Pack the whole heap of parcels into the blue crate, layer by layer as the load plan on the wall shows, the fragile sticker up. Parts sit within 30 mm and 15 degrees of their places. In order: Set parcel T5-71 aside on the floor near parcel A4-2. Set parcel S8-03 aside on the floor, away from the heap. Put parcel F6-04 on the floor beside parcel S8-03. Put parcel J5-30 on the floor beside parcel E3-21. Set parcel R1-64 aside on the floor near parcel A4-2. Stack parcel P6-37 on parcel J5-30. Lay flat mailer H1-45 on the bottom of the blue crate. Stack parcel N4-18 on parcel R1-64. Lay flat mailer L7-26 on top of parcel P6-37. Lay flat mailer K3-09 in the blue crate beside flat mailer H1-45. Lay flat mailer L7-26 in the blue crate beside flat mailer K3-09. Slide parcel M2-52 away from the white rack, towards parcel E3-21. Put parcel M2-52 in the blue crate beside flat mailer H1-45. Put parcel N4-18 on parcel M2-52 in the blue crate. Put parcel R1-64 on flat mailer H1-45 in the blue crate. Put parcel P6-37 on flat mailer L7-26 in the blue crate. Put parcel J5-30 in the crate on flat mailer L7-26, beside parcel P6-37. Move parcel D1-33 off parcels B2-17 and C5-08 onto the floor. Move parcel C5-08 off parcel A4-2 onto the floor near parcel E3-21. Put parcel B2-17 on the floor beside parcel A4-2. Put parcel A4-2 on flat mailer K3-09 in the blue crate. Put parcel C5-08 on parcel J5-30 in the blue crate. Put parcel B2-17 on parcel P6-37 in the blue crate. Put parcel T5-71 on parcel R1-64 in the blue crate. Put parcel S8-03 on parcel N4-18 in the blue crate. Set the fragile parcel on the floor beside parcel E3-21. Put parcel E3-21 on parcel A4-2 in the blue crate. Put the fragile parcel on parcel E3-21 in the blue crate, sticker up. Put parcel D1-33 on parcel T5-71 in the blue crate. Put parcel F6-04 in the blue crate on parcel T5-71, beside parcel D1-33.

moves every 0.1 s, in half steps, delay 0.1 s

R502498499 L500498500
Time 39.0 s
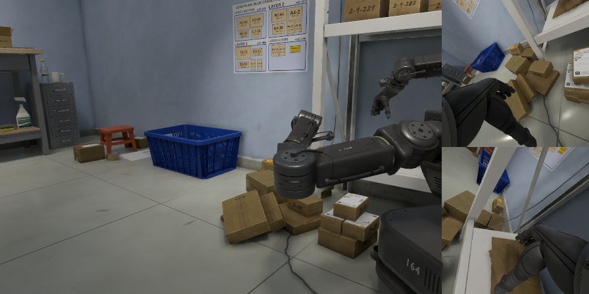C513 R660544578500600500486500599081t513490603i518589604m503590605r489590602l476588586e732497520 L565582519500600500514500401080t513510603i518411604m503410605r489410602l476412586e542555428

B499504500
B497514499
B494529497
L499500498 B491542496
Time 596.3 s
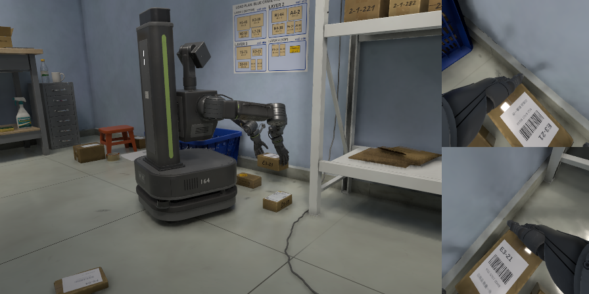C513 R583621730473564572570564469023t558574573i526606594m505612600r483606596l462590582e565547638 L570620744568564465522436427023t558426573i527394594m505388600r483394596l462410582e485540764

R492360507m500497502 L506360492m500503501
R490358508i500493504 L506358492l502507503
R490362508505500503500 L505360490497504497500
R487368504505504503500r500496502l501493503 L504368488497506497500
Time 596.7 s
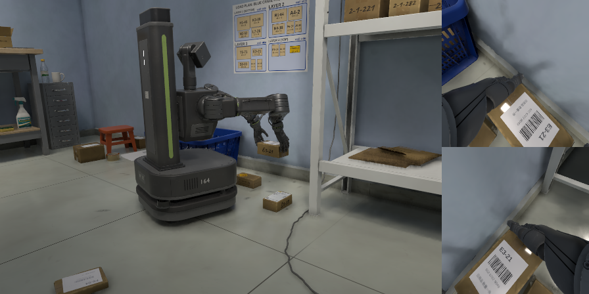C513 R583600730473565571571564469022t558574573i526605594m505612600r483605596l462589583e567536634 L570600745568564465522436427022t558426573i526395594m505389600r483395596l462411583e481528766

R478392497505512503500i499493504 L502390487497516497500r501504502
R470416491503522503500 L499416484497526497500
R458446482503534503500r501496502e495452491 L496446480497538497500
R453466478503544503500i499492504 L495466479497546497500i499507504l501507504
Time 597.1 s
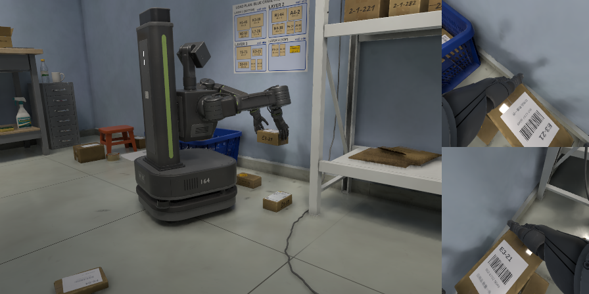C513 R582583729477564573569564465022t558574573i526605594m505612601r483605596l462589583e567527631 L570583744566564461518436425022t558426573i526395594m505388600r483395596l463411582e477520767

R447480475505548503500 L494480477497550497500
R447486475504550501500 L494486475497552497500r500504502
R448488477504552501500m500498501l502493504 L495488472495554497500i500508505m500502502
R448490477504552501500i500492504r501496502 L495488472495554497500l502507504e494512506
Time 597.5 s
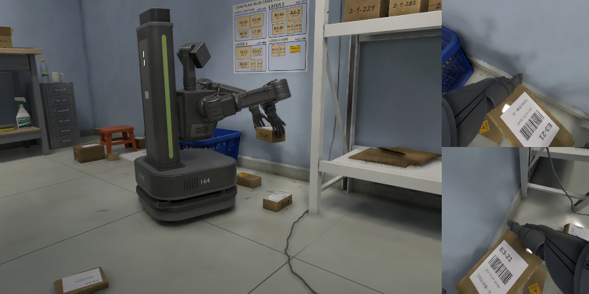C513 R576579724495564576559564450022t558574573i526605594m505612601r483605596l462589583e566520630 L568579742554565447500436423022t558426573i526394594m505388600r483395596l462411583e473520769

R449488479504552501500e480460530 L496488470495554497500
R449488481504552501500l502493504e470442537 L495488468495554497500i499509505
R450488483504554501500e458428546 L497490465495554497500
R453488484504554501500e451428550 L497490465495554497500
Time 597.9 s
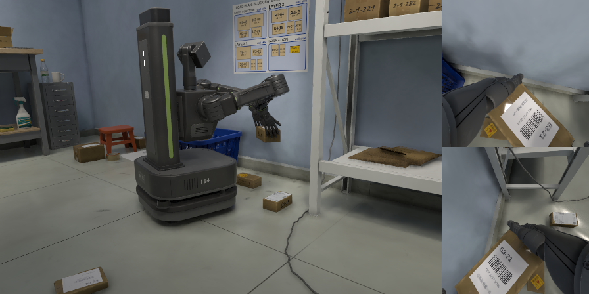C513 R569578719516565575543563436022t558574573i526605594m504612600r483605596l462589583e564514633 L566577739538564433479436426023t558426573i526394594m505388600r483395596l463411583e472521770

R455490486504554501500i499492505e455444549 L496490463496556499500i499510505
R458490487504554499500e460458545 L495490461496556499500
R459490486504554499500e455458547 L497490459496556499500l502507505
R460490488504554499500i500491505e455462547 L496490457496554499500
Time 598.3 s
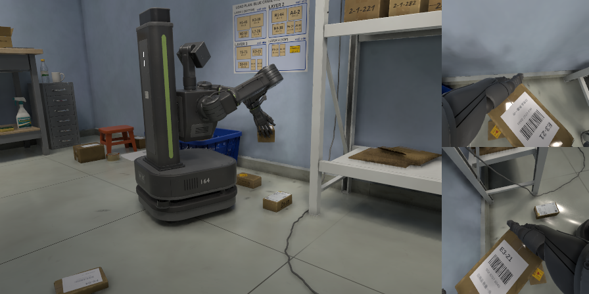C513 R563576716536565567523564426022t558574573i526605594m505612600r483605595l462589583e557504640 L565576735518564425459436435022t558426573i526395594m505388600r483395596l463411583e474524770

R463488489506554498500m501498501e452464546 L496490457496554501500m500503501
R463488491506554498500l502492504e448464545 L495490455496554501500i500510505l501507503
R465488491506552498500e451472542 L495492453496554501500
R468488492504554499500i499491505m500498501e460484539 L494492451494554502500
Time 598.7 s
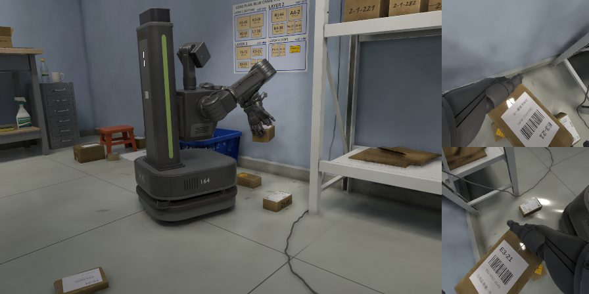C513 R557575712554564555502564423022t558574573i527605595m505612600r483605595l463590582e550498647 L564575730496564424443436449022t558426573i526395594m505388600r483395596l463411584e478526768

R470488493503554497500e481506532 L494492449494554502500i499510505
R473490494503554497500i499491505l502492505 L492492450494556502500r501504503
R475490494505552496500e482508529 L492492450496554501500i499511506e541504471
R477490495505550496500e474496528 L490492451497552503500l502507503e540494470
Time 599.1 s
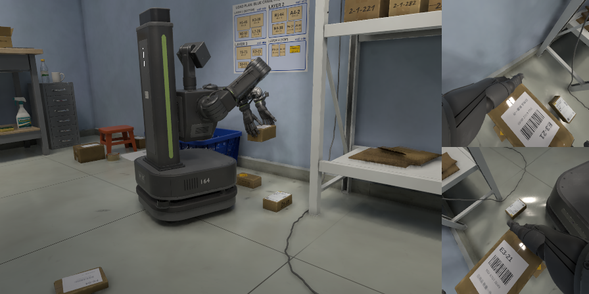C513 R551574710567565537481563425022t558574573i526605595m505612600r483605595l463590582e545497652 L564574725475564427431436467022t558426573i526395594m505388600r483395596l462411583e483528765

R484492497505540496500r501496503l502491505e472490524 L490492457497542503500e535488471
R491494499503530497500i499490505e477492518 L490494465497532503500i499512506e526488477
R500496500503520497500
Rl502491504 Lr500504502
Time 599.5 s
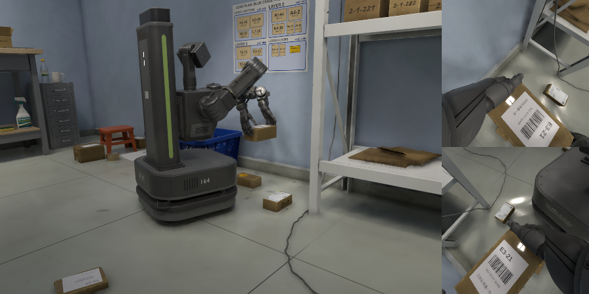C513 R547573708573565522464563431022t558574573i526605595m505612600r483605596l462590583e542496655 L563572720459564435425436484022t558426573i526395594m505388600r483395596l463412583e488527761

L491500486
Rl502491504 Li499512506
Rm500499501r500497502 Ll501506504
L490500491m500502502
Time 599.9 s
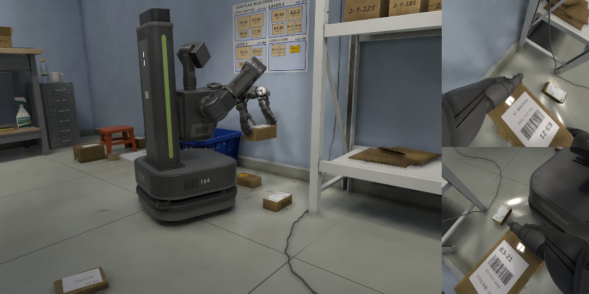C513 R547573708574565518461563433021t558574573i526605595m505611600r483605596l462589583e541496656 L563572719457564436424436487022t558426573i526395595m505388600r483395596l463412583e489526760

B500500501
Ri500490504 B499504507
Rl502491505 Lr500504502l501506503 B498510520
B495518535
Rr501496502 Li499513506 B493524549
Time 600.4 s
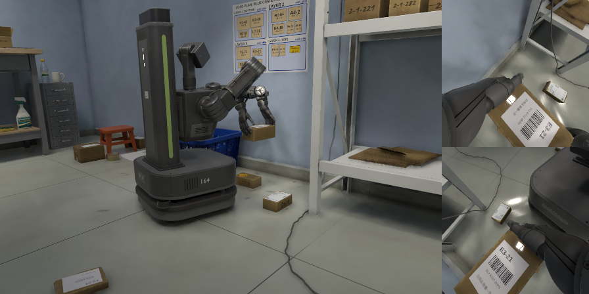C513 R544573711573565520462563432021t558574573i526604594m505612600r483605596l462589583e539496659 L560572723459564436424436485022t558426573i526395595m505388601r483395596l463411583e485526762

B492530560
B491534569
Ri499491505 B489536574
Rr501497501l503490505 Lr500503502 B488537577
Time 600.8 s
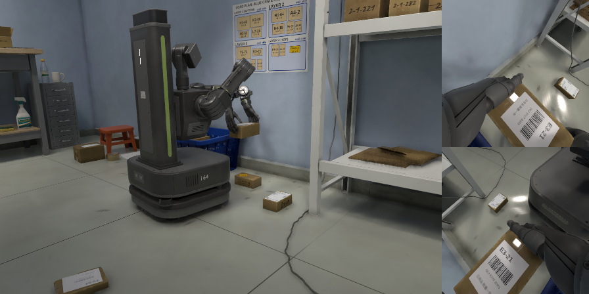C513 R524573734569565532474563427021t558574573i526604594m505612600r483605596l462589583e527496682 L537572748470564429428436473022t558426573i526395595m505388601r483395596l462411583e457526774

B489537576
Ri500490506m500499501 B490535571
R509498508505500496500r501497502 B491531563
Rm500499500 Li499513507 B492526554
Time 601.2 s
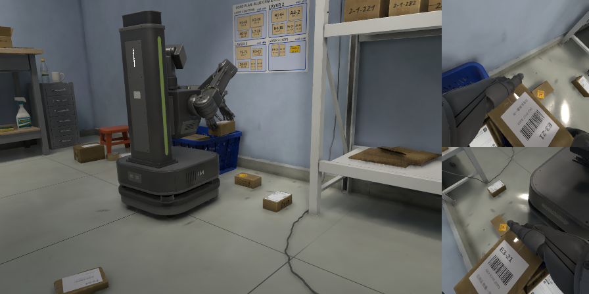C513 R491573758561565546491563423022t558574573i526605595m505612601r483605596l462589583e506496708 L501572774486564424435436458022t558426573i526395595m505388601r483395596l462411583e417526783

Lm500503501 B495520542
R507498508 B497513527
B499506512
Rm500500501
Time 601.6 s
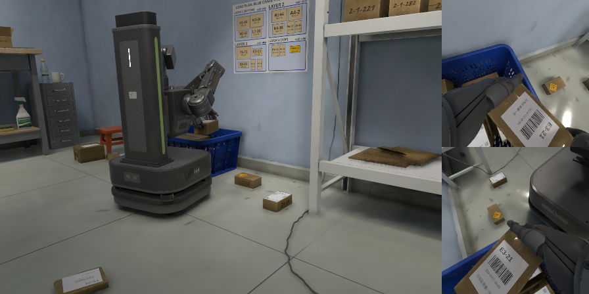C513 R470573768554565553501563423022t558574573i526605595m505611600r483605596l463589583e491496720 L478572786496564423441436450022t558426573i526395595m505388600r483395596l462411583e394526783

Rl502490504
Ri499490505
Li498514506
Rm500499500
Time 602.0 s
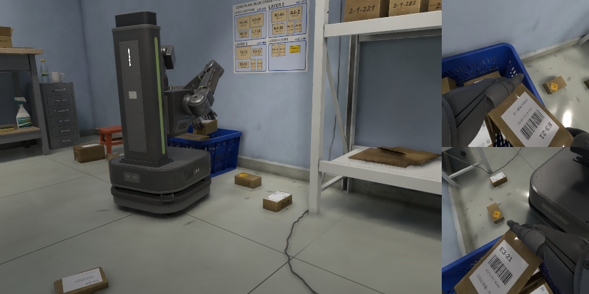C513 R469573768554565554501563423022t558574573i526605595m505612601r483605596l462589583e490496721 L477572786496564423442436450022t558426573i526395595m505388600r483395596l462411583e393526783

R507498508 Lr501504501l501506503
Lm501502501
Rr500498502l503491505
Li499514507
Lr500503502
hold
